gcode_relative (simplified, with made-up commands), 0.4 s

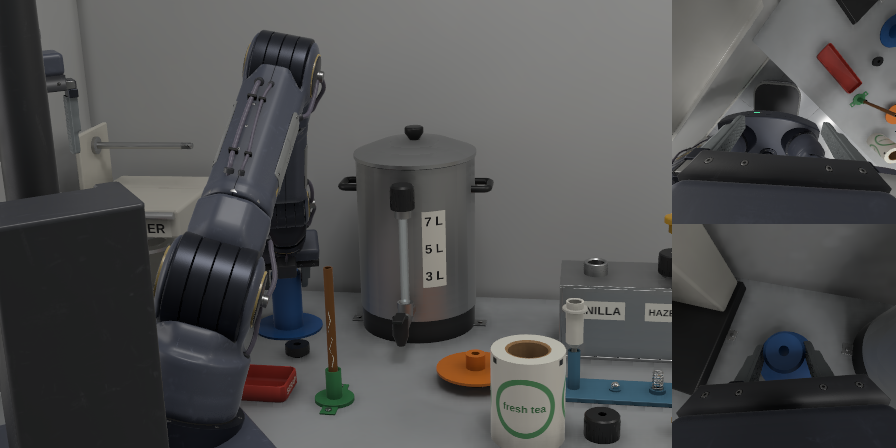R 564 -496 88, 59 -20 -78, -33 -94 0, 55. L 305 -51 434, 0 0 -100, 0 -100 0, 110. Base. Camera -1088 158 732, 87 -40 -29, -43 -90 -5

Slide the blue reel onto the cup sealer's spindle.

T1 G91 G1 X0.3 Y-0.3 Z5.2 A0.0 B0.0 C0.0 S40.0
